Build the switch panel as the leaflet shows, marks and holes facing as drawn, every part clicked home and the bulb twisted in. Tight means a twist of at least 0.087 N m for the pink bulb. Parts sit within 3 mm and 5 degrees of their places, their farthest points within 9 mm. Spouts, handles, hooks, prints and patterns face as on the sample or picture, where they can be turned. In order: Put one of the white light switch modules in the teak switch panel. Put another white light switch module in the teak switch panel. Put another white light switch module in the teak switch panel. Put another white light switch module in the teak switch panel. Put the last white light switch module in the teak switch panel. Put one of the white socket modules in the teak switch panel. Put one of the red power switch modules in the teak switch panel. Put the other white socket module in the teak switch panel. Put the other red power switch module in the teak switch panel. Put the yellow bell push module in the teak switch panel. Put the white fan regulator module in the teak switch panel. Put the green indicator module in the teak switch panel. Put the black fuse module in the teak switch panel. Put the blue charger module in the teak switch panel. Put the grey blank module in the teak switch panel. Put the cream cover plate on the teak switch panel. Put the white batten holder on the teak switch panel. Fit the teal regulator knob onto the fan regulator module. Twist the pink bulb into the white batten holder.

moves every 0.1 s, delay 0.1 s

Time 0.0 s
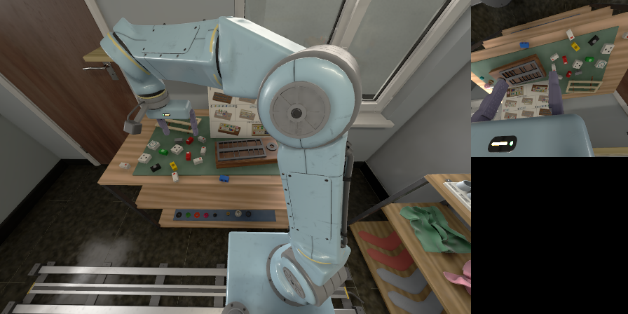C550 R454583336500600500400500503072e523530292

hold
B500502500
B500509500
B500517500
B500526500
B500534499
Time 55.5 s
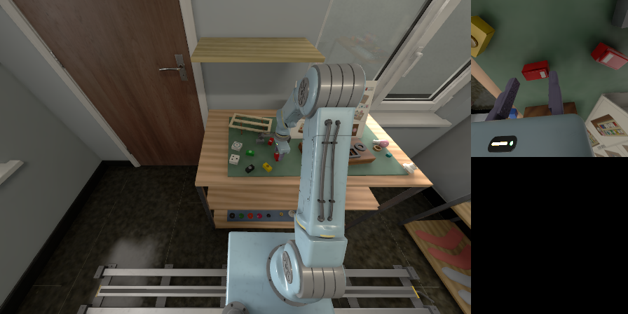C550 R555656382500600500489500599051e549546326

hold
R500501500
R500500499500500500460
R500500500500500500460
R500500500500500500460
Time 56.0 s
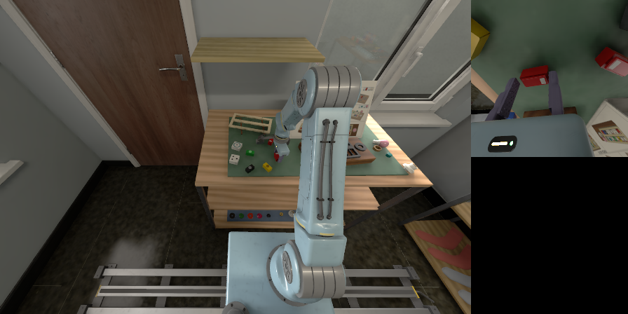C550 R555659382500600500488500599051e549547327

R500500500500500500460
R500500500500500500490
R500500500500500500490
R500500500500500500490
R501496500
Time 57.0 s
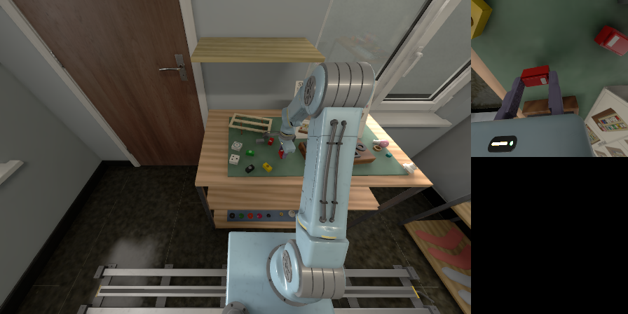C550 R564651381500600500488500599041e553544323

R544483494
R545484494
R547485494
R545487494
R540490495
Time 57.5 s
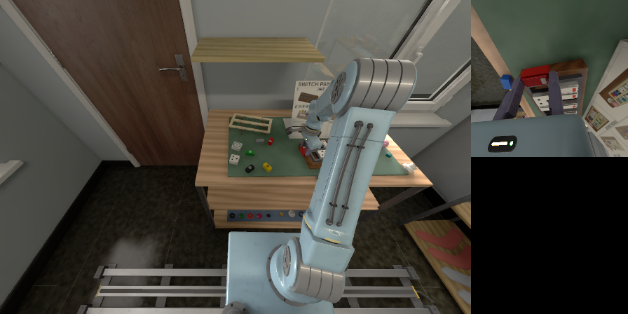C550 R588642378500600500488500599041e564541317

R532494496
R521499497
R512502498
R504502499
hold
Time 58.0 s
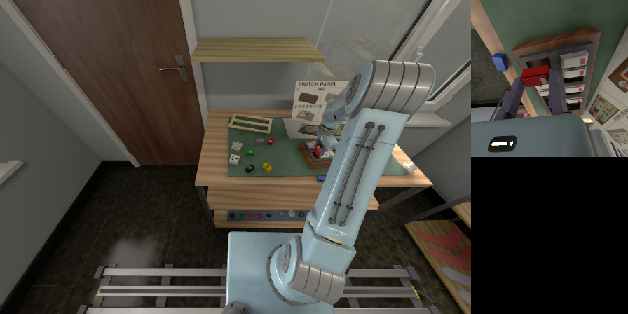C550 R599641376500600500488500599041e569542317

R500501500
hold
hold
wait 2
R499505500
R498510500
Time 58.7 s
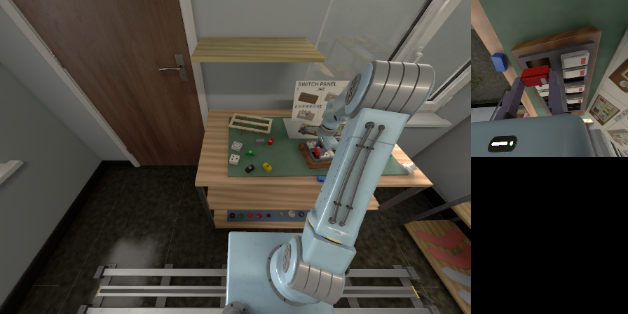C550 R599642376500600500488500599041e569542317

R499514500
R500516500
R500517500
R499516501
R500516501
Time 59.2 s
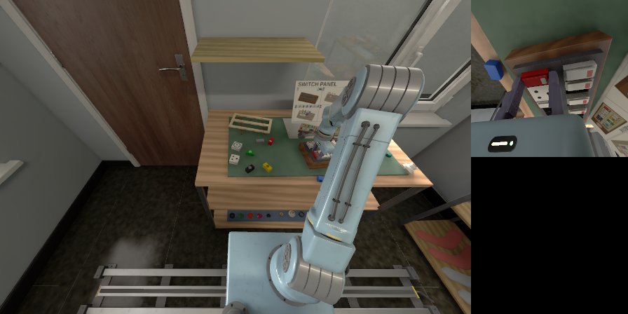C550 R598649376500600500488500599041e570545321

R500519501e507508507
R500520501
hold
R499520501
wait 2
R499510501
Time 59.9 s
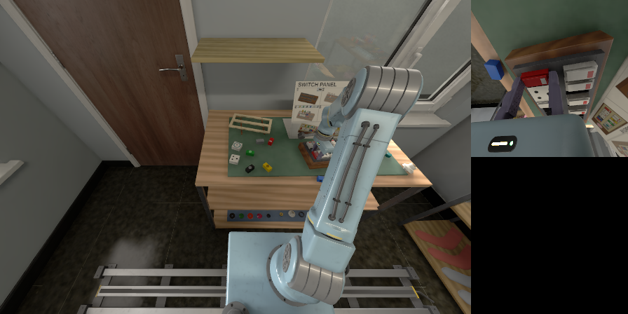C550 R598649377500600499488501599041e571546322

R499502501501500500510
R499500501501500500506
hold
hold
hold
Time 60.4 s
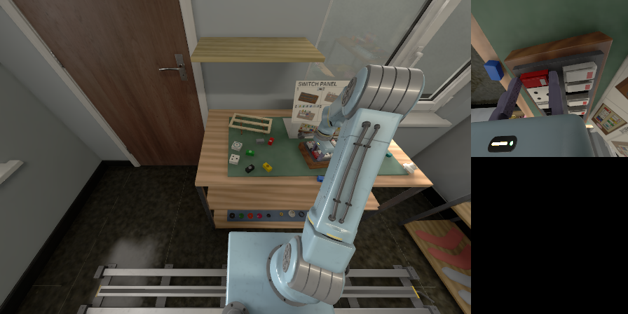C550 R598649376500600499488501599047e571545321

R500500501
R500499502
R500492502
R499485501
R496483500500499500500
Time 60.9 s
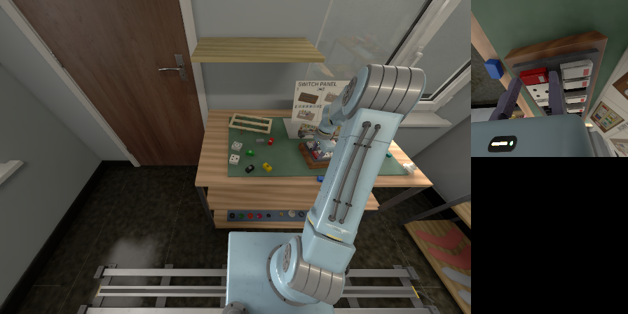C550 R598647377500600500488500599047e570545320

R491486500500497500500
R479491499500493500500
R467495499500489500504
R456499499500486500500
R450502499500484500500
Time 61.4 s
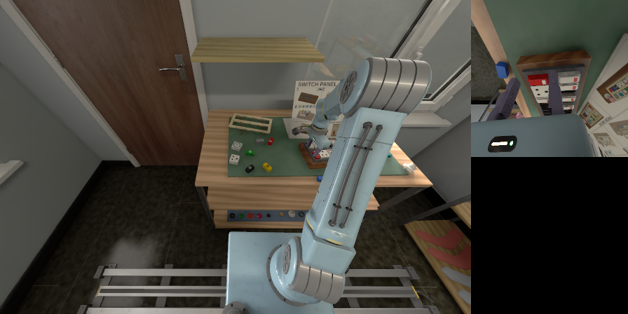C550 R587641377500600500476500597051e566541316

R446504499500483500500
R446505498500483500500
R446505498500482500500
R446505499500482500500
R447505499500483500500
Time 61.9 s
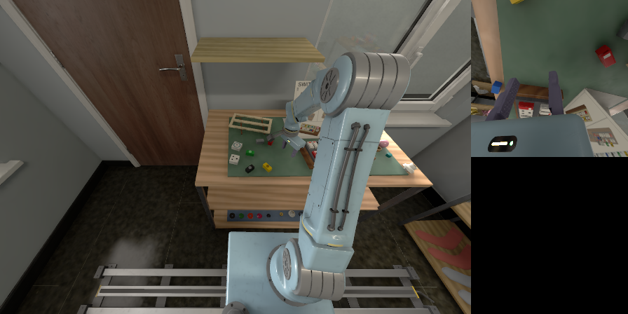C550 R557643376500600500445500584051e554538315

R446505498500483501500
R445505498500482501500e484503504
R448506499500482500500
R447506499500483500500
R445506499500483500500
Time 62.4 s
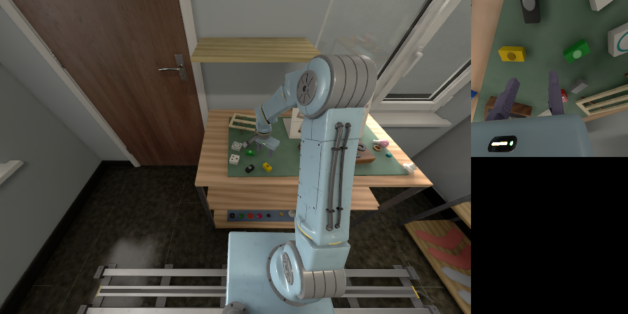C550 R528646376500600500421500561051e544539317

R446506499500482500500
R448506498500483500500
R453507499500485500500
R462508499500488500500
R475508500500492501500
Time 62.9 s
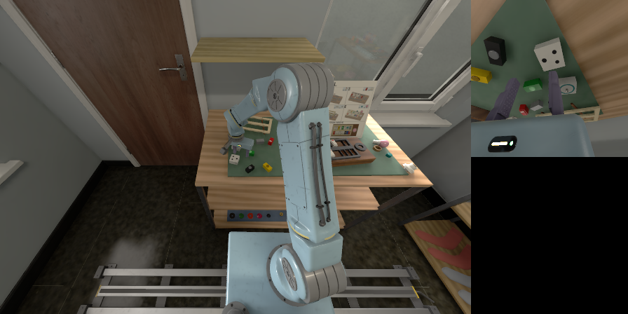C550 R501650375501600500406501535051e531544321

R488507500500496501500
R496505500500498500500
R498502500
hold
hold
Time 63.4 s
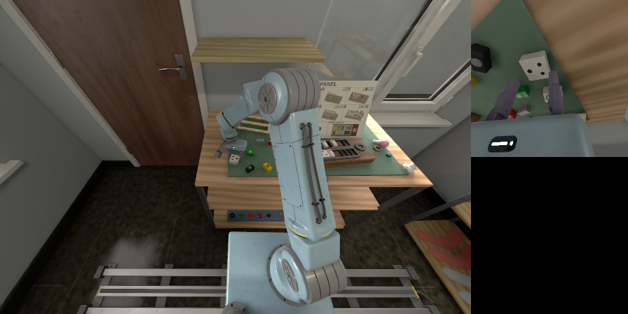C550 R495652375500600500404500528051e527547323

hold
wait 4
R501509500
R502517499501499500500
R501516499
R500509500500500501460
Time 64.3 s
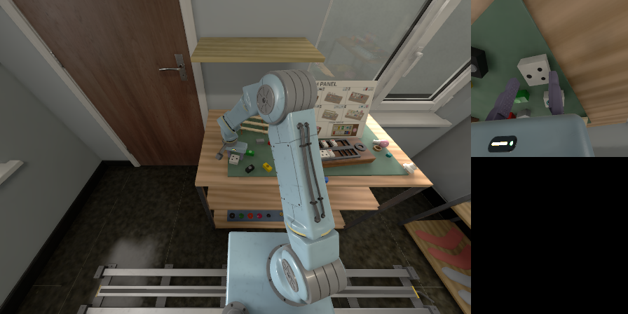C550 R496657375500600500404500528051e527548325

R500505500500500500460
R501505500500500500460
R501505500499500500490
R501505500499500500490
R500505500500500499490
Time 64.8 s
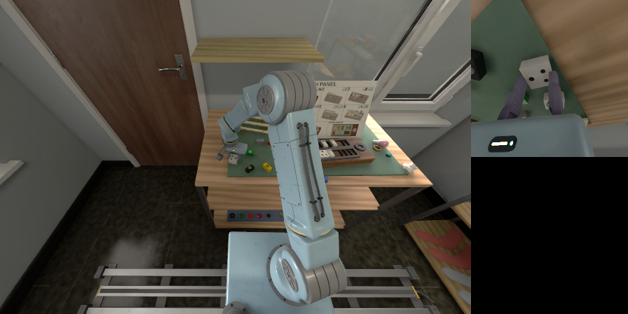C550 R496657375499600500404499528037e527549326

R500505500500500500490
R500506500499500500490
R500505500500500500490
R500500500500500500490
R502494500500498500490
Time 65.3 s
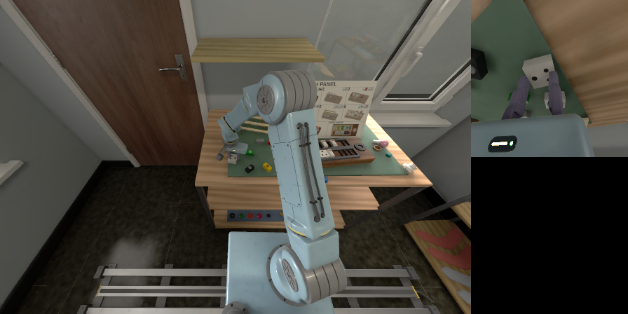C550 R496657375500600501404500528030e527549326

R512487500500494500474
R518484499500492500500
R513490500
hold
hold
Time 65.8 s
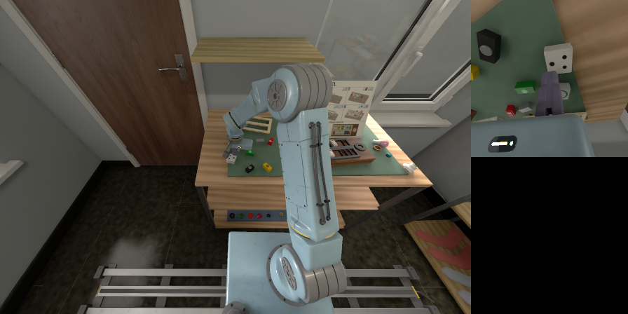C550 R502652375500600500402500520000e532545323

R500500500
R499500500
R495499501500501500500
R490498502500502500540
R482499502500503500540
R477501503500504500540
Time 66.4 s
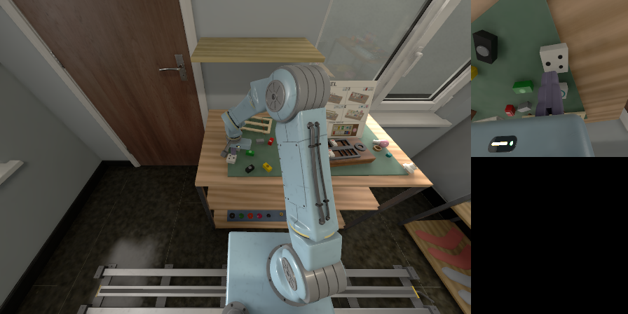C550 R498651375500600500402500522002e529546323

R481503503500504500540
R490503502500502500530
R496502500
hold
R500501500
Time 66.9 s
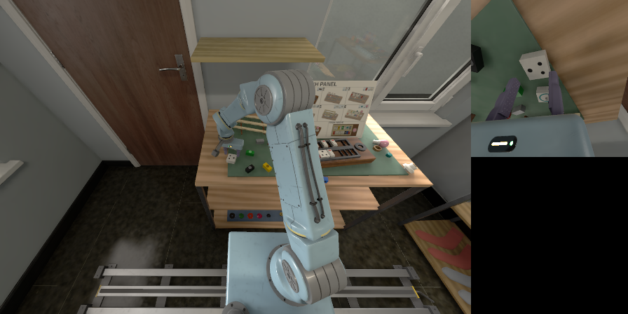C550 R492652376500600500403500526051e526548324

hold
hold
R500501500
R501509500499501500500
R502517500
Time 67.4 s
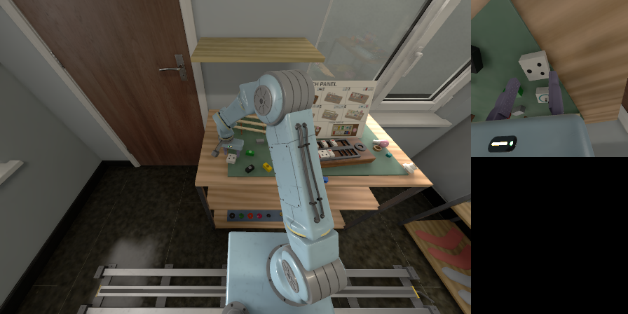C550 R492653376500600500403500526051e525548324

R502515500
R501509499500500500460
R500504500501500500460
R500502500500500500460
R500501500500500500490
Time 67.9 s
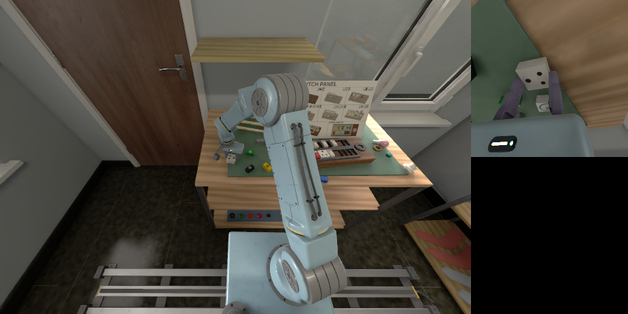C550 R492658376500600500404500527042e524551327

R500501500500500500490
R500501500500500500490
R500500500
R500495500500499500500
R503488500500498500500
R514482500500494500500
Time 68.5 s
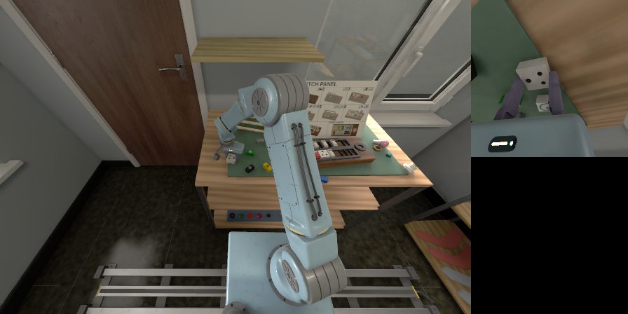C550 R492657376500600500403500526041e526550326

R526481499500489500500
R540482498500484500500
R549486497500480500500
R553490498500478500500
R553492498500477500500
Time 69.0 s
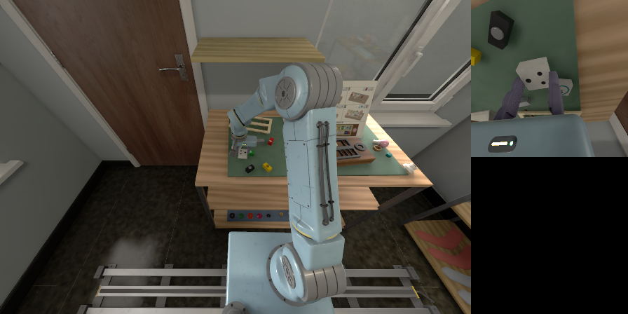C550 R509649375500600500400500503041e537543321

R554493498500477500500
R554494498500478500500
R554495497500478500500
R554494497500477499500
R555494497500477499500
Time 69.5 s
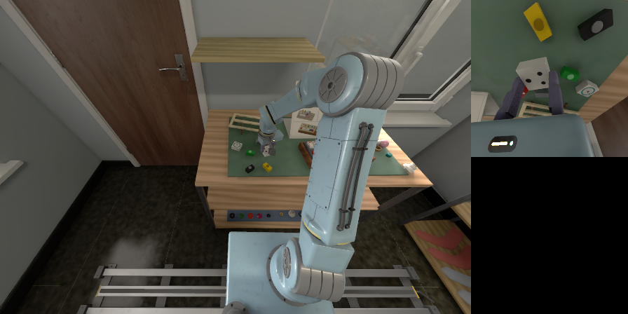C550 R538645374500600500408500462041e556539316

R555494498500477500500e535499488
R555494498500477500500
R555494497500477500500
R553494497500477500500
R555494498500477500500
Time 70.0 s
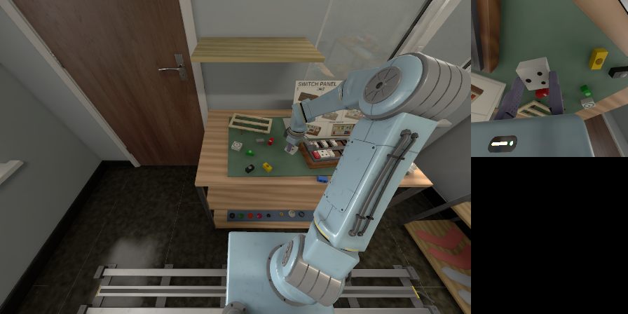C550 R568642372500600500432500426041e574539310

R554494498501477500500
R554494497500477500500
R553494497500477500500
R553495498500477500500
R554496497500477500500
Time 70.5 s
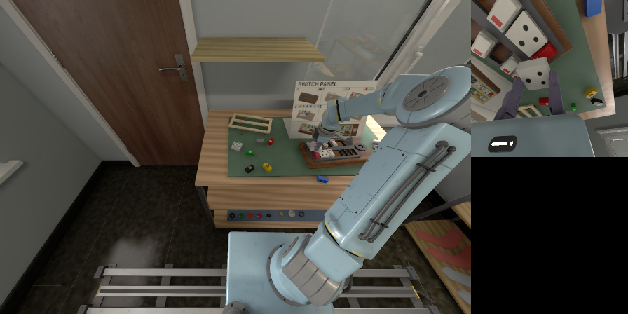C550 R598638371500600500470500405041e589541304

R553498497500478500500
R545502498501481500500
R537506499501484500500
R523508499500490500500
R510509499e511508500
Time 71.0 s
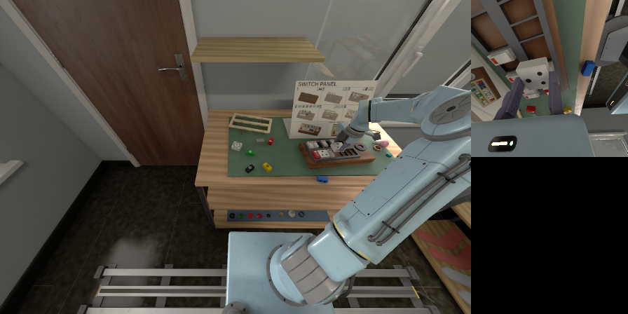C550 R624639369500600500507500400041e603548300

R503506500500499499500
R501503500
R499501500500499500500
R500500500
hold
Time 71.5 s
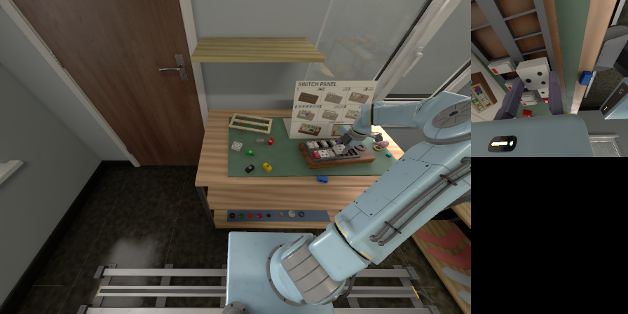C550 R626642369500600500512500401041e606551300

hold
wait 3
R499500500
hold
hold
hold
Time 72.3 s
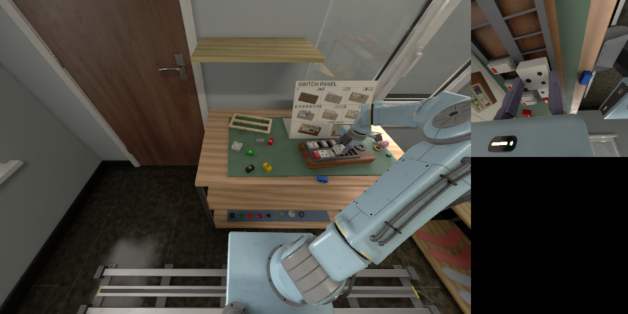C550 R626641369500600500512500401041e606551300

R500505500
R499511500
R500515501
R500516501
R500517500
R500521499
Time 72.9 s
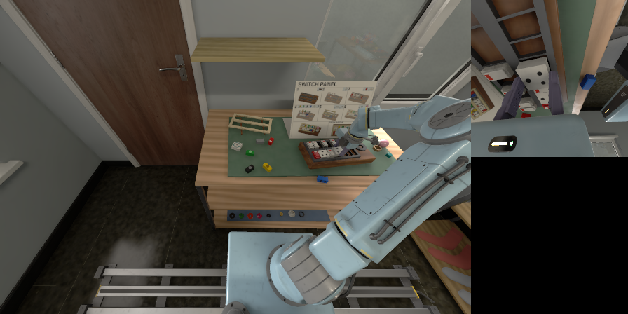C550 R626646370500600500512500401041e608553302

R500527499
R500531499
R500531499
hold
hold
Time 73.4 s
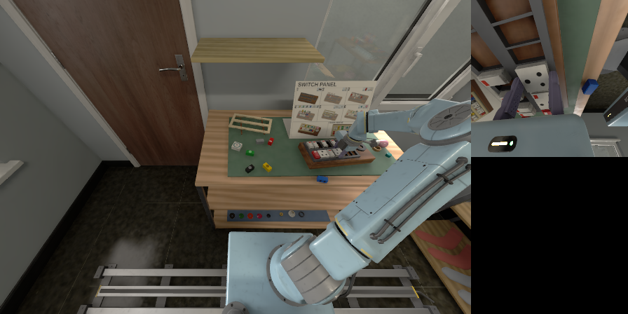C550 R627649370502600502512502401042e608553303

hold
R498509499
R498501499497500503510
R498500499497500503505
hold
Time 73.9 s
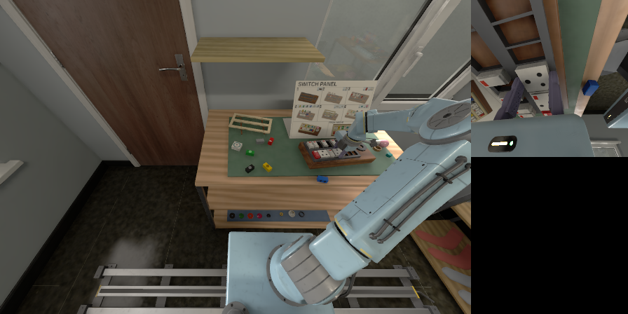C550 R626649369502600502512502401042e608553302

R500499500
hold
R500500499
R500499498
R501492498
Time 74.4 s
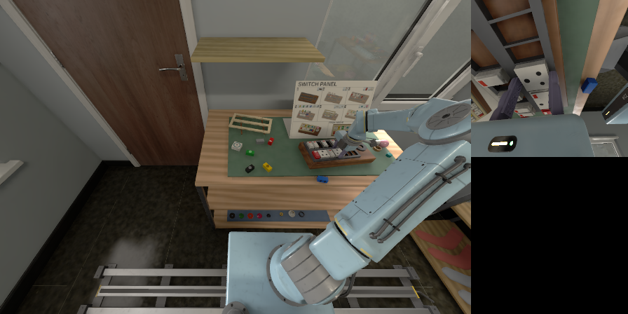C550 R626649369500600500512500401046e608554303

R500486500
R497484501500501500500
R492486503500502500500
R482490507500504500500
R471495512500506500504
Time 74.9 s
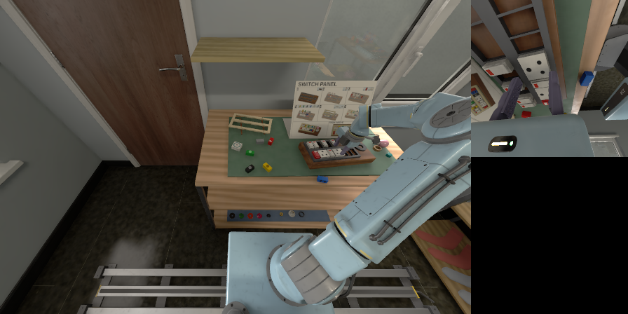C550 R625643369500600500510500401046e606550301

R461498516500508500500
R455500518500510500500
R453502519500511500500
R453503518500510500500
R453504518500510500500
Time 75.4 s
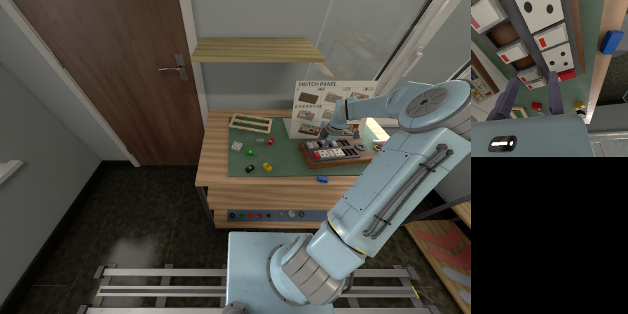C550 R601642379500600500492500400050e593548311

R453504519500510500500
R454504519500510500500e481504519
R453504519500510500500
R452505519500511500500
R452506519500511500500
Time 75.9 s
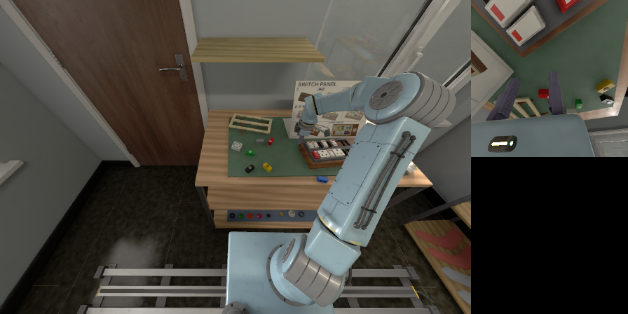C550 R578644388500600500475500403050e584549319

R453507519500510500500
R455508518500510500500
R460511515500509500500
R469512512500506500500
R482512507500504500500
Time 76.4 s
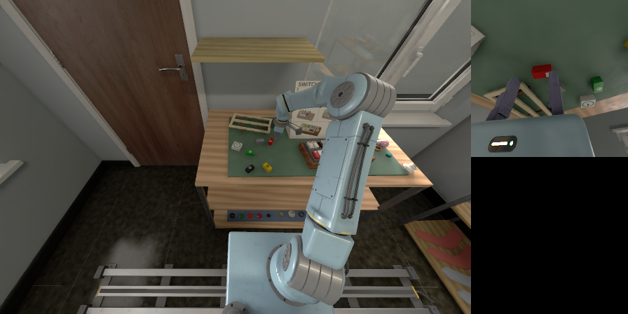C550 R554648398501600500457500410050e570554330

R492510504
R498506501
R499503501
hold
R500500500
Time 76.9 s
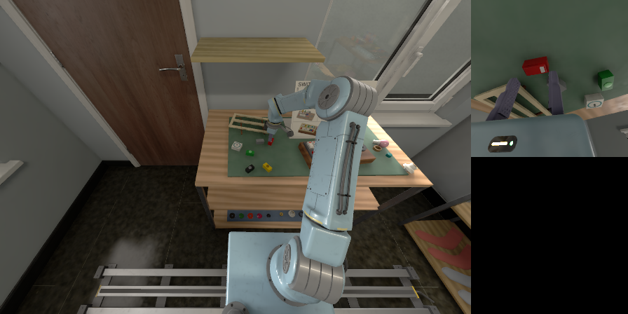C550 R548653400501600499454500411050e567557334

hold
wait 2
R501509500
R501516500501501501500
R501515501
R501509501500501500460
